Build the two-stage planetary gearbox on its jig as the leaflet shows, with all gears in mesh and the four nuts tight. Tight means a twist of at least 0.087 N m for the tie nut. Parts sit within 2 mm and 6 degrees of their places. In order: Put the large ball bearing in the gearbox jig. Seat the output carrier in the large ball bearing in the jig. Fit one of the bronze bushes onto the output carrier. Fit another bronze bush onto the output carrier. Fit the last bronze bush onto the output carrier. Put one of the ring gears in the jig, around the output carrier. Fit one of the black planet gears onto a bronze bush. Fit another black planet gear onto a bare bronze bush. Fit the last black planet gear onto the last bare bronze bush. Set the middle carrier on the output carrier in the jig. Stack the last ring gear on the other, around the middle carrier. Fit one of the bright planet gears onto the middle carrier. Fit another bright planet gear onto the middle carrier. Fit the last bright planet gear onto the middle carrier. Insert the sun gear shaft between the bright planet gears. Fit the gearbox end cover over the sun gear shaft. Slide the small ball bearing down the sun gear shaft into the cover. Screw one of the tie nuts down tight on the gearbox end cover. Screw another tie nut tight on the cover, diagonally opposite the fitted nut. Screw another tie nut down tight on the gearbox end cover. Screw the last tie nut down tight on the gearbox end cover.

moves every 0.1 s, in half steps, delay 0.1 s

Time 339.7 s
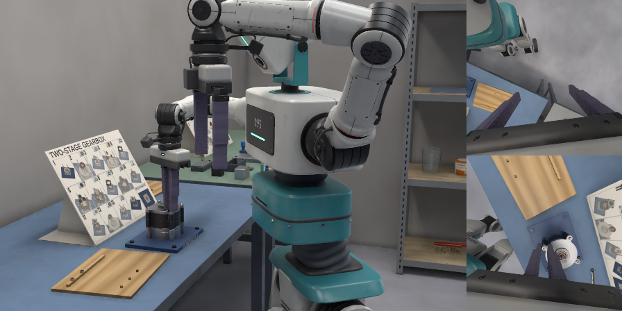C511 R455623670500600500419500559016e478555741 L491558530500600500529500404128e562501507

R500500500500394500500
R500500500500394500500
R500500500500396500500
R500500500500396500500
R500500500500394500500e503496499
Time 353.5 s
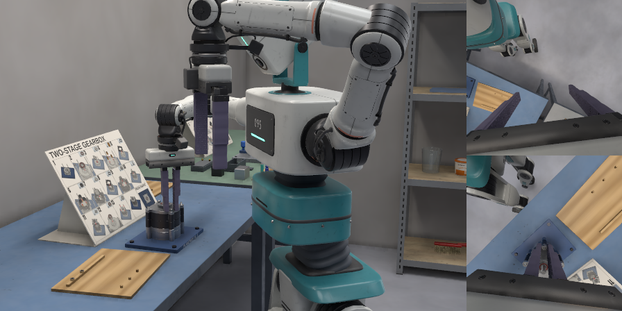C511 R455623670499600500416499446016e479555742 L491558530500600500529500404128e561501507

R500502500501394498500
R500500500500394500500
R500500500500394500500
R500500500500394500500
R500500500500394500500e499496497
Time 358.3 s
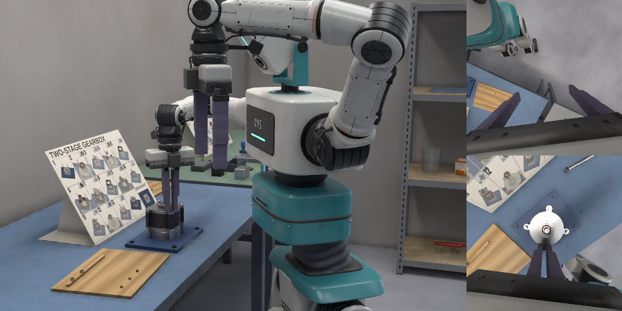C511 R455623670500600500591500542010e479555742 L491558530500600500529500404128e562500507

hold
R500500500500500500510
R500500500500500500507
hold
hold
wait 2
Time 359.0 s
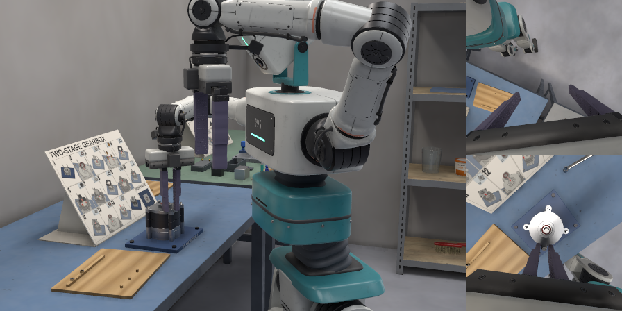C511 R455623670500600500591500542017e479555742 L491558530500600500529500404128e562500507

hold
hold
R500488500
R498474496500498500500
R490462486500494500500e484482487
R478460471500488500508
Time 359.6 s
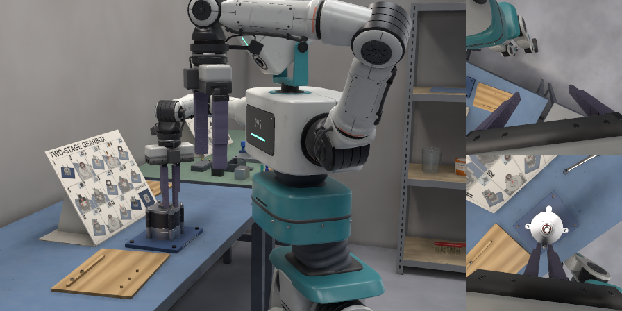C511 R455618669500600500590500544017e477553741 L491558530500600500529500404128e562501507

R462482449500480500500
R448512430500470500500
R441528423500466500500
R439530422500466500500
R440528420499468502500e441500418
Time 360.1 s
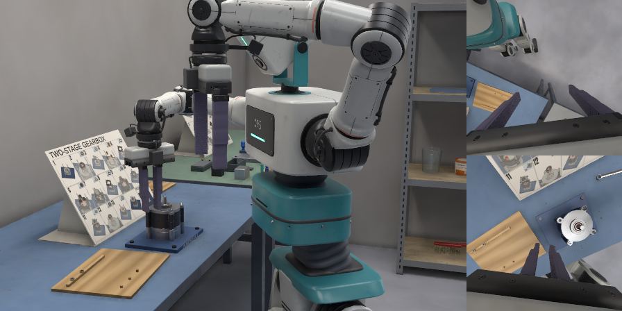C511 R440620651501600501575499566025e459552723 L491558530500600500529500404128e562501507

R440528420499468502500
R437528421499466502500
R439528422499466502500
R439528422498468503500
R439528422496468502500
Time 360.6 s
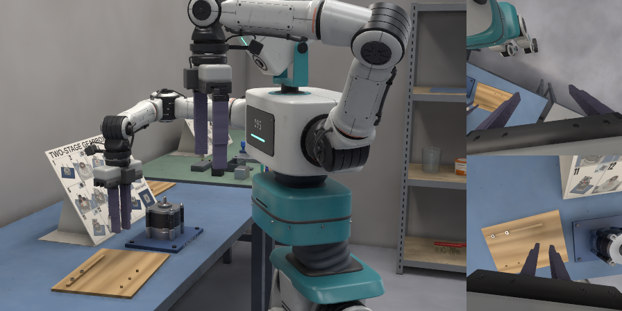C511 R425627632501600501553499585025e448553705 L491558530500600500529500404128e562501507

R437528421499466502500
R439530422499466502500
R445530428499470502500
R453530440498474503500
R470528466498484503500
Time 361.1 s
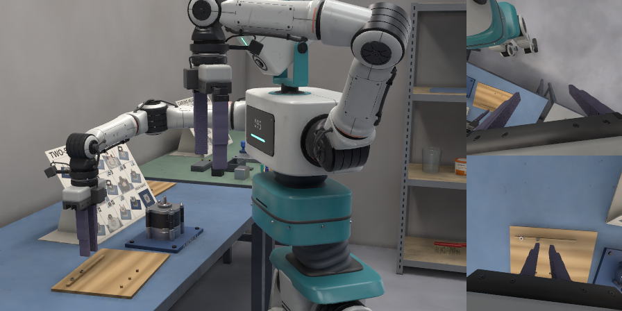C511 R410635611501600501526499597025e443558680 L491558529500600500529500404128e562501507

R486526488
R496516499
R499506502
hold
hold
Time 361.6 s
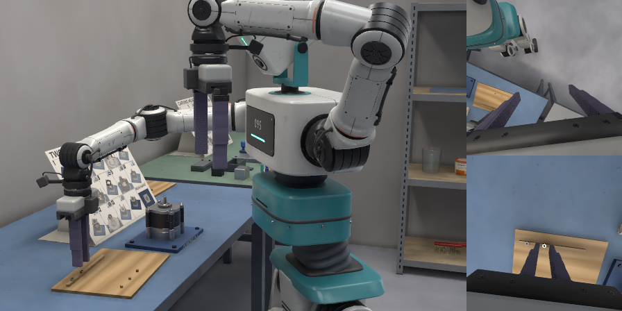C511 R407639608500600500521500598025e443561674 L491558530500600500529500404128e562501507

R500508500
R500514500500498500500
R500520500
R500520500
R500516500
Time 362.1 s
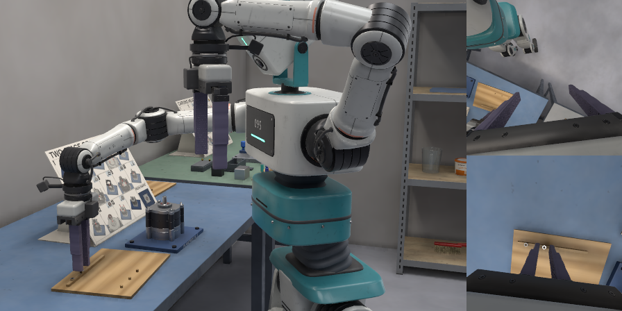C511 R407643608500600500521500598025e443563673 L491558530500600500529500404128e562501507

R500510500
R500506500
hold
hold
R501500498500500500475
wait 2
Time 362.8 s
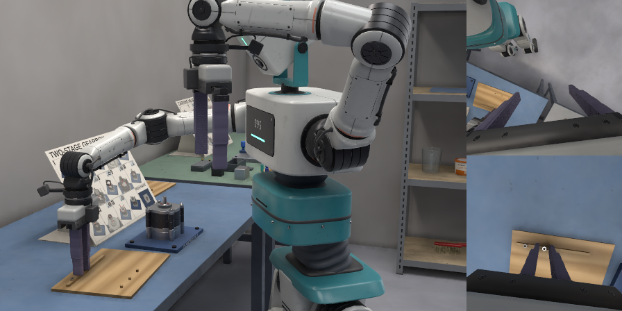C511 R407645608500600500521500598025e443564673 L491558530500600500529500404128e562501507

hold
hold
hold
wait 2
R500490500
R501478503
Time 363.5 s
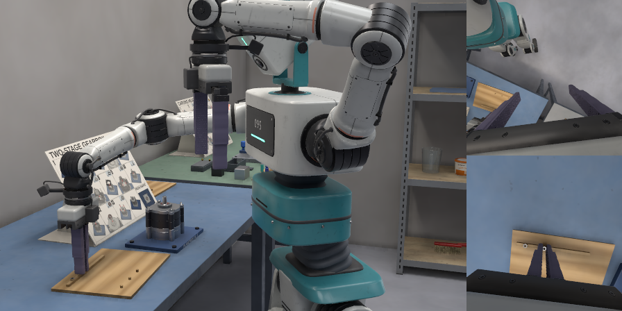C511 R407644608500600500521500598009e443564673 L491558530500600500529500404128e562501507

R501460506
R504448512500496500500
R518452538501484498500
R533462570501474498500
R539468586500468500500e509474599 Le498500499
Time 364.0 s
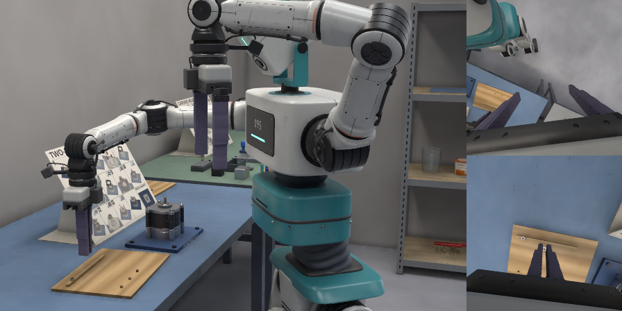C511 R411632617499600500510500600009e443558684 L491558529500600500529500404128e562501507

R541472591501466498500
R542474592502468497500
R541474591502468497500
R541474591501466498500
R542474592501466498500
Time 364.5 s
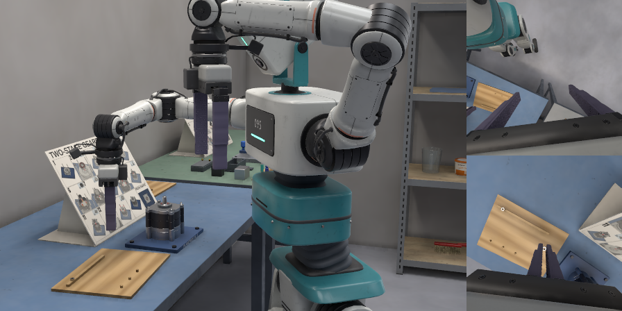C511 R421625639499600500482500598009e449554706 L491558530500600500529500404128e562501507

R542474592501466498500
R542474592501466498500
R542474592501468498500
R542476590502468497500
R536484581502470497500
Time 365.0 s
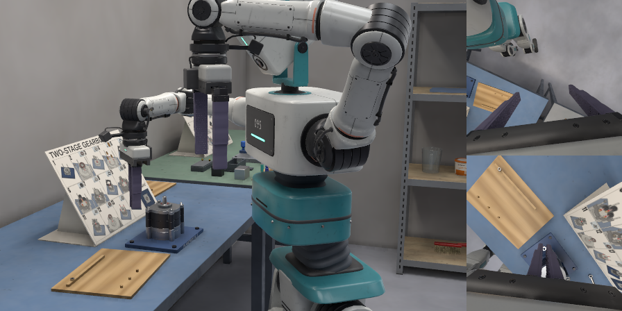C511 R433618664499600500452500588009e464553730 L491558530500600500529500404128e562501507

R530496567501474498500
R517510540
R506520513501488498500
R500516500501454498500
R498506499500416500500
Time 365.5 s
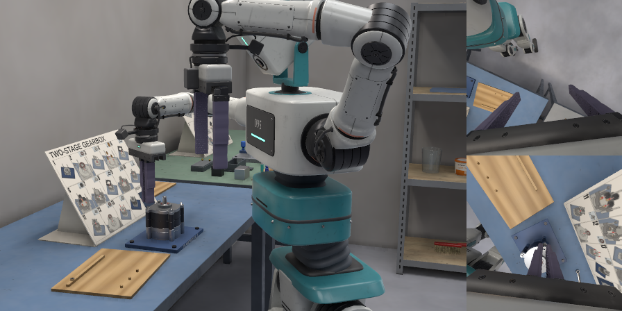C511 R439619675500600500434500575009e477554740 L491558530500600500529500404128e562501507

R500502500500400500500e503494502
R502500501500396500500
R500498500500396500500
R500500500500396500500
R500500500500394500500
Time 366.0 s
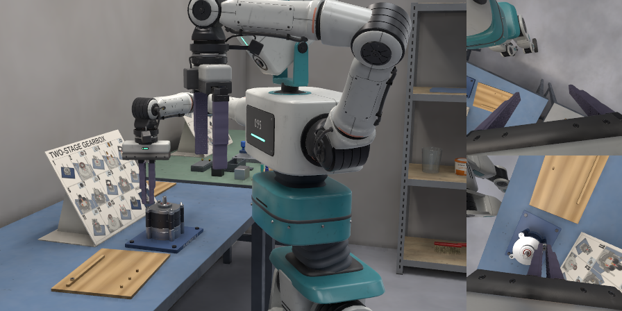C511 R438619675500600500402500480009e477554740 L491558530500600500529500404128e562501507

R500500500500394500500
R500500500500396500500
R499500502500396500500e501496498
R499500502500396500500
R500500500500396500500
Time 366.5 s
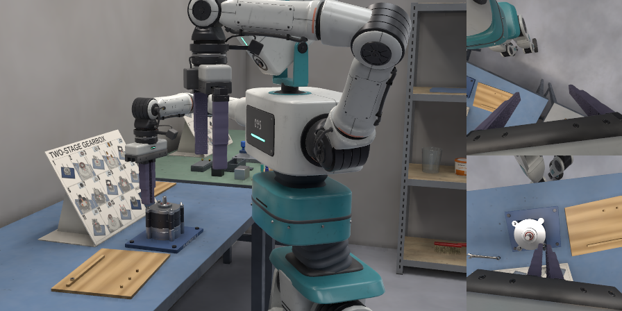C511 R438619675500600500455500411009e477554740 L491558530500600500529500404128e562501507

R500500500502394501500
R500500500502394501500
R500500500501394498500
R500500500501402498500e500496500
R500500500500440500500
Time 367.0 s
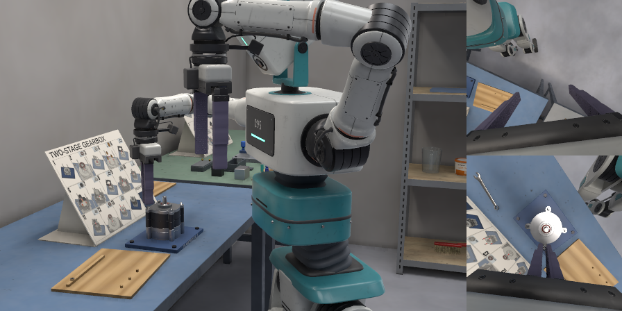C511 R438619676500600500558500419009e476554740 L491558530500600500529500404128e562501507

hold
R500500500500496500500
hold
hold
R500504500
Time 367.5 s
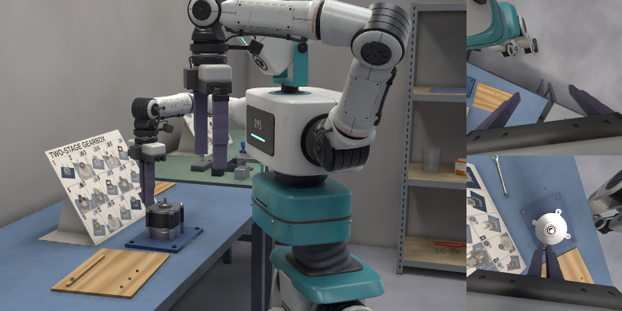C511 R438619675500600500566500425009e476554740 L491558530500600500529500404128e562501507

R500508500
R500510500
R500510500
R500508500
R500506500
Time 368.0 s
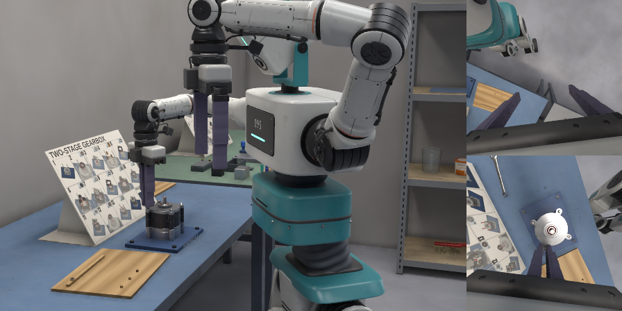C511 R438622675500600500565500424009e476555740 L491558530500600500529500404128e562501507

R500506500
R500506500
R499504502499500502500
hold
hold
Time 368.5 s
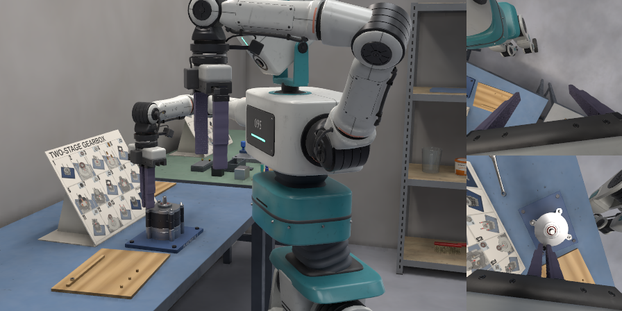C511 R438623675500600500566500424009e477555740 L491558529500600500529500404128e562501507

R499502502500546500500
R499502502500590500500
R499502502500606500500
R499502502500606500500
R499502502500606500500e501496498
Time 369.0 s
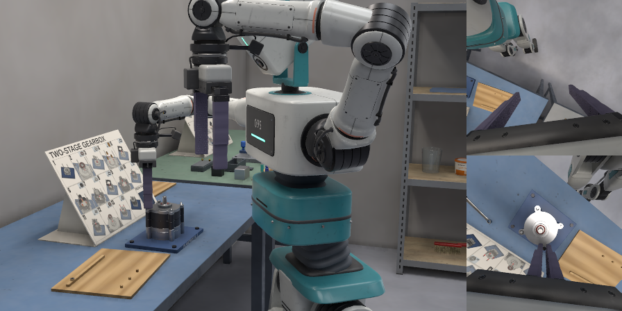C511 R438623675500600500498500400009e477556740 L491558529500600500529500404128e562501507

R499502502500606500500
R499502502500606500500
R499502502500606500500
R499502502500608500500
R499502502500608500500e503496499
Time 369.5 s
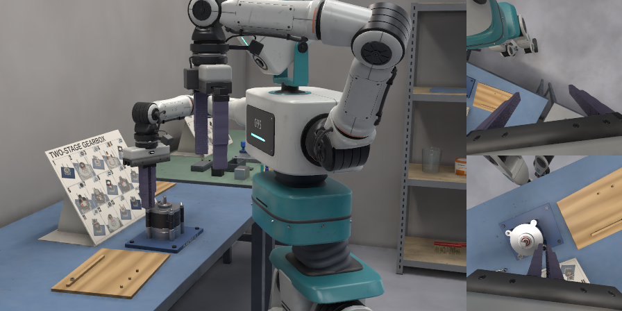C511 R438623675500600500414500449009e476555740 L491558529500600500529500404128e562501507

R499502502500606500500
R499502502500606500500
R499502502500606500500
R499502502500606500500
R499502502500608500500
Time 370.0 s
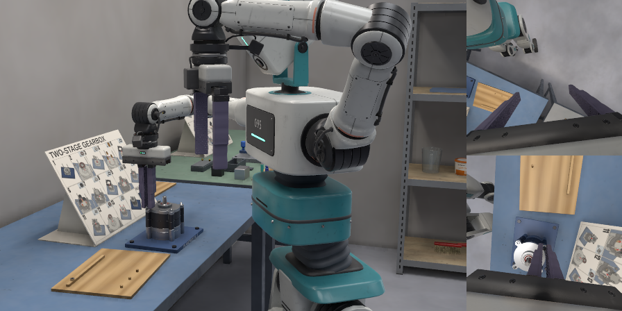C511 R439623675500600500411500546009e477555740 L491558529500600500529500404128e562501507

R499502502500608500500e503496499
R499502502502606501500
R499502502502606501500
R499502502500606500500
R499502502500606500500
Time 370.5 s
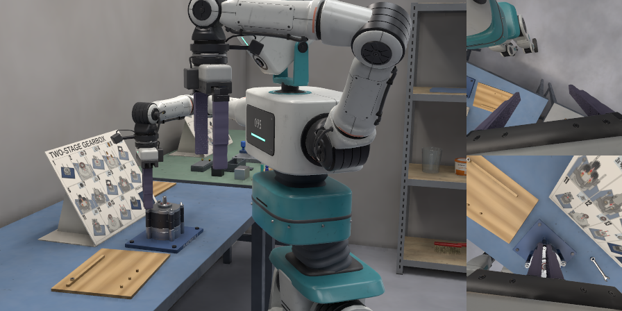C511 R439623675500600500493500600009e477555740 L491558529500600500529500404128e562501507

R499502502500606500500
R499502502500606500500e500494500 Le500502500
R499502502500606500500
R499502502502608501500
R499502502502608501500
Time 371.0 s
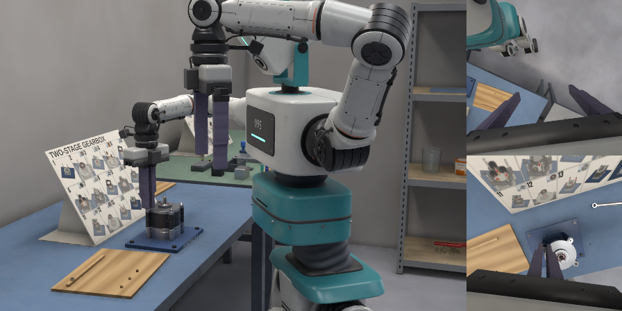C511 R438623675500600499574500567009e477555740 L491558529500600500529500404128e562501507

R499502502500606500500
R499502502500606500500
R499502502500600500510
R499502502500562500507
Re501494498
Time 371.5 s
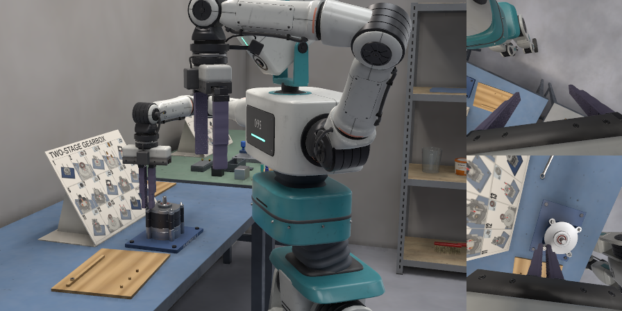C511 R438623675500600500597500476009e477556740 L491558529500600500529500404128e562501507

hold
hold
hold
R501498498500492500500
R500498500500456500500
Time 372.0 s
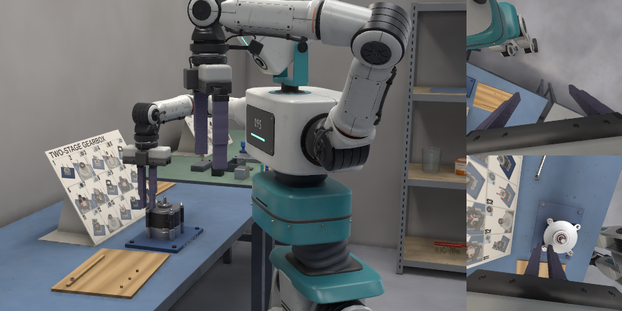C511 R438623676500600500597500477016e477555740 L491558530500600500529500404128e562501507

R500500500500416500500
R500500500500398500500
R500500500500394500500
R500500500500394500500
R500500500500394500500e501496498
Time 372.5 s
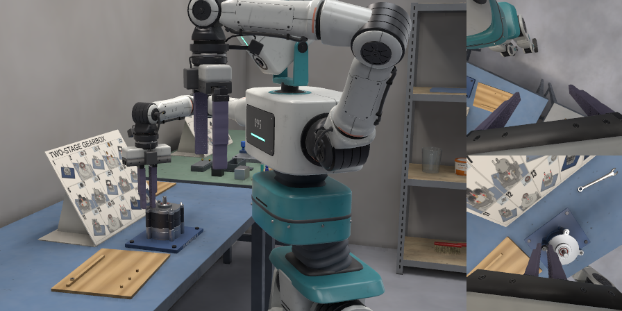C511 R438623676500600500578500563016e477555740 L491558530500600500529500404128e562501507

R500500500500394500500
R500500500500394500500
R500500500500394500500
R498500499499394502500
R500500500500396500500
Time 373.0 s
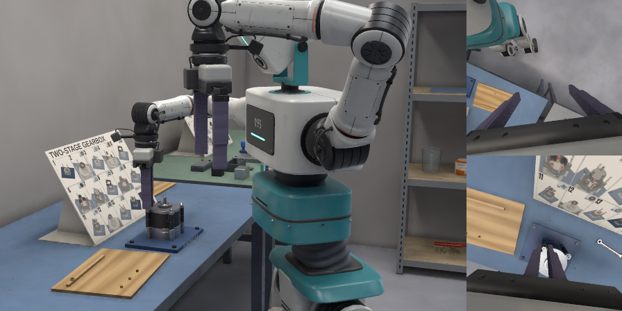C511 R438623676500600500498500600016e477555740 L491558530500600500529500404128e562500507

R500500500500396500500e500494500 Le500502500
R500500500500394500500
R500498500500394500500
R500500500500394500500
R500500500500394500500
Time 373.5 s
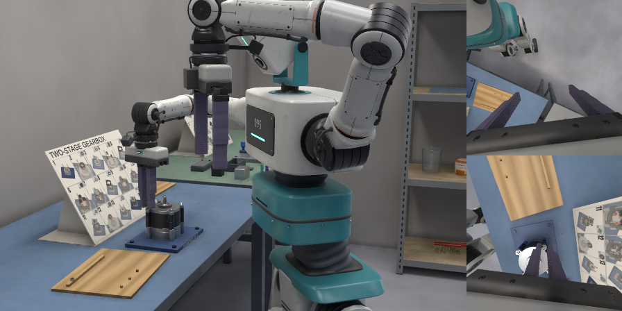C511 R438623675500600500410500543016e476555740 L491558530500600500529500404128e562501507

R500500500500394500500
R500500500500394500500
R500500500500396500500e503496499
R500500500500396500500
R500500500500394500500
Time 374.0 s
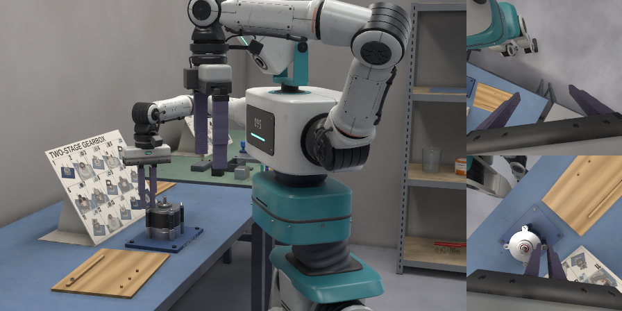C511 R438623675500600500410500456016e477555740 L491558530500600500529500404128e562501507

R502500501500394500500
R500500500500394500500
R500500500500394500500e498494499 Le500502500
R500500500500394500500
R500500500500402500500
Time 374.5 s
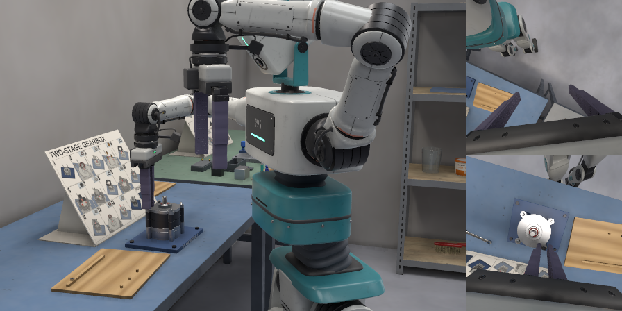C511 R438623676500600500490500401016e477555740 L491558530500600500529500404128e562501507

R500500500500440500500
R500500500502480501500
R500500500
R500500500500500500484
hold
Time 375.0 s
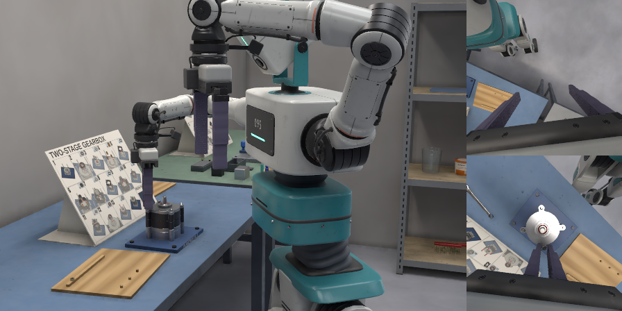C511 R438623675500600500527500404016e477555740 L491558530500600500529500404128e562501507

hold
hold
hold
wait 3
R499500502500544500500
R499500502500590500500
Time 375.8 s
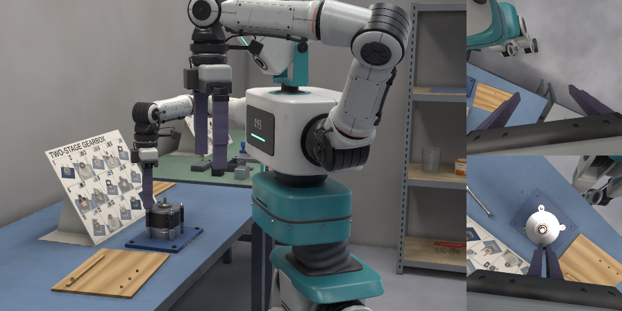C511 R438623675500600500514500401009e477555740 L491558529500600500529500404128e562501507

R499500502500606500500
R499500502500606500500
R500500500500606500500e501496498
R500500500500606500500
R500500500500604500500
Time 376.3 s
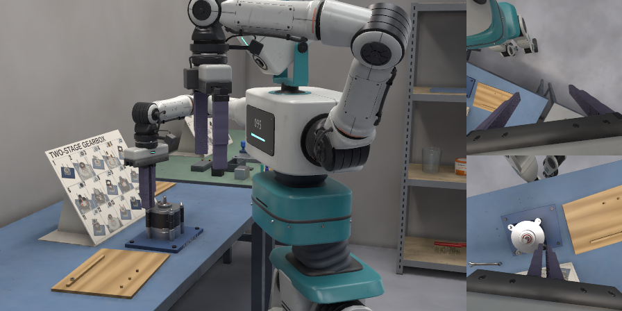C511 R438623675500600500423500436009e477555740 L491558530500600500529500404128e562501507

R500500500500604500500
R500500500500606500500
R500500500500606500500
R500500500500606500500e503494499
R500500500500606500500
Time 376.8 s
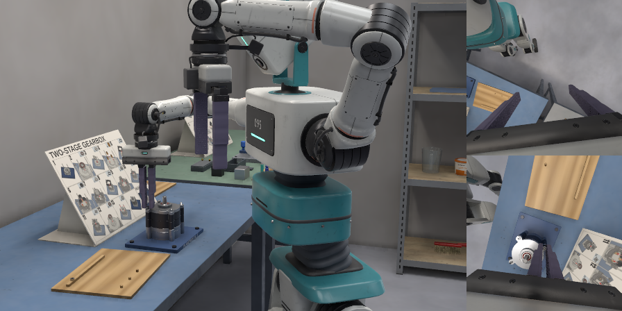C511 R439623676500600500402500520009e476556740 L491558530500600500529500404128e562501507

R497500501499606502500
R497500501499606502500
R497500501500606500500
R497500501500606500500
R497500501502606501500e501496498
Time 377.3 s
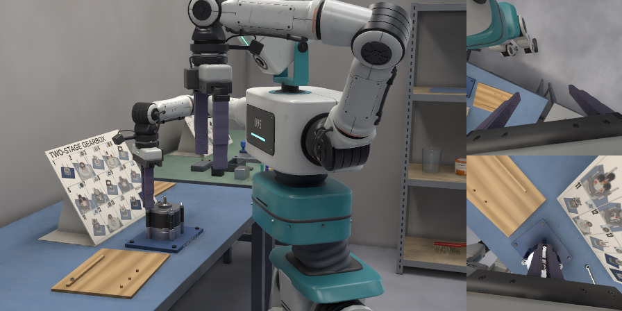C511 R439623675500600500465501594009e477555740 L491558530500600500529500404128e562501507

R497500501502606501500
R497500501500604500500
R499500502500604500500
R499500502502606501500
R499498502502606501500e501496498
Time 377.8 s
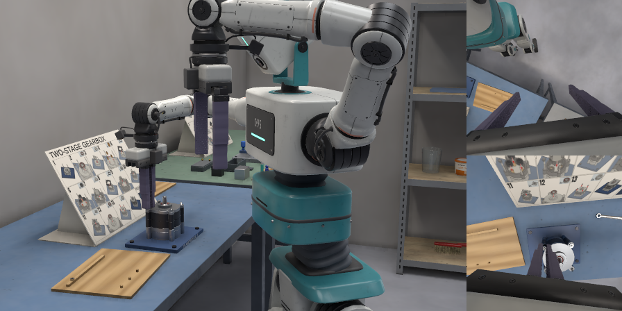C511 R439623675500600500560500580009e477555740 L491558529500600500529500404128e562501507

R499498502500606500500
R499498502500606500500
R499498502500606500500
R499498502502598501510
R499498502502562501507
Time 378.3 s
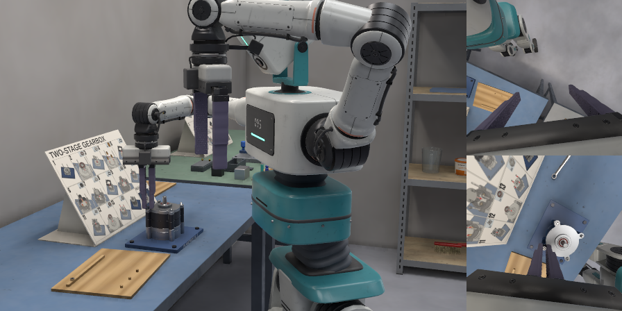C511 R438623675500600499600500492009e477555740 L491558530500600500529500404128e562501507

hold
hold
R500500500500492500500
R500500500500454500500e500494500 Le500502500
R500502500501416498500
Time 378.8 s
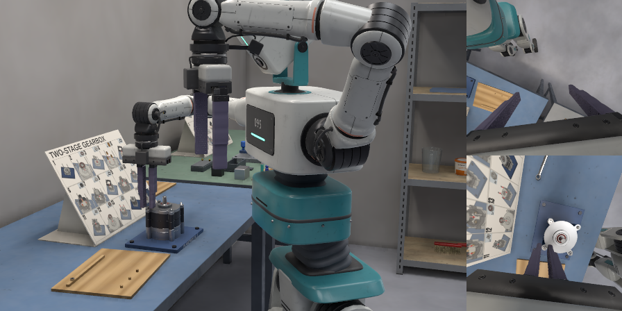C511 R438623676499600500598501481016e477555740 L491558530500600500529500404128e562501507

R500500500500398500500
R500500500500394500500
R500500500500394500500
R500500500500394500500
R500500500500394500500e503496499
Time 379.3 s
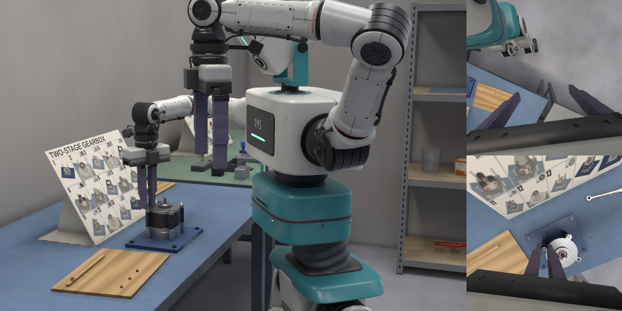C511 R438623675500600500564500577016e477555740 L491558530500600500529500404128e562501507

R500500500500394500500
R500500500500394500500
R500500500500394500500
R500500500500396500500
R500500500500396500500
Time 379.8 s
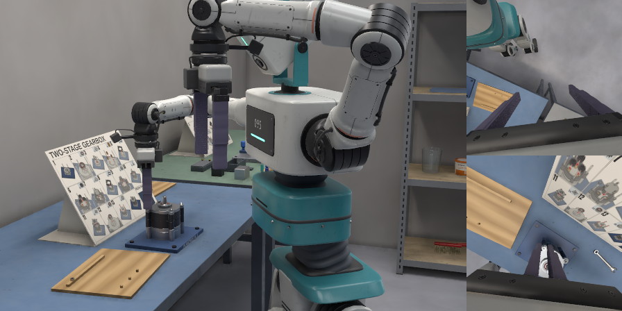C511 R438623676500600500478500598016e477555740 L491558530500600500529500404128e562501507

R500500500500394500500e503494499
R500500500500394500500
R500500500500394500500
R500502500500394500500
R500500500500394500500
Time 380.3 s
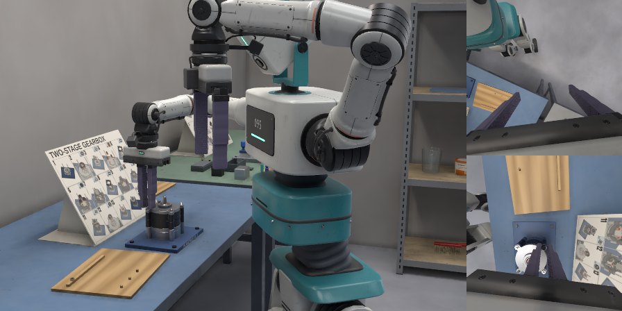C511 R438623676500600500403500524016e477555740 L491558530500600500529500404128e562501507

R500500500500394500500
R500500500500396500500
R500500500500396500500e503496499
R500500500500394500500
R500500500500394500500
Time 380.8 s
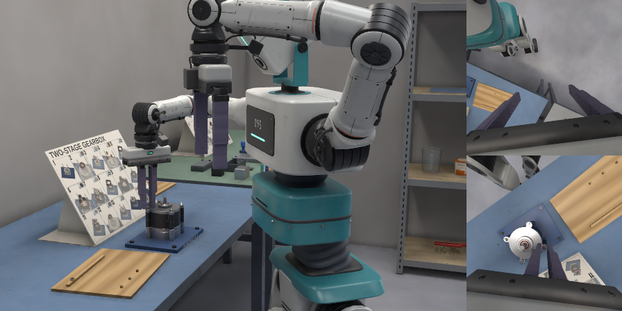C511 R438623675500600500421500439016e477555740 L491558530500600500529500404128e562501507

R502502501500394500500
R500500500500394500500
R500500500502394501500
R500500500502402501500e497494498 Le502500501
R500500500501440498500
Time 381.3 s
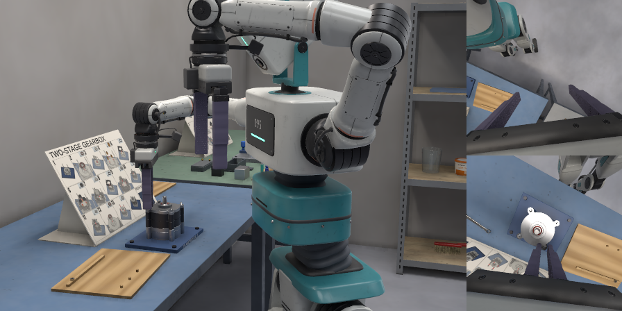C511 R438623676499600500509500400016e477556740 L491558530500600500529500404128e562501507

R500498500500480500500
R500500500
R500500500500500500484
hold
hold
hold
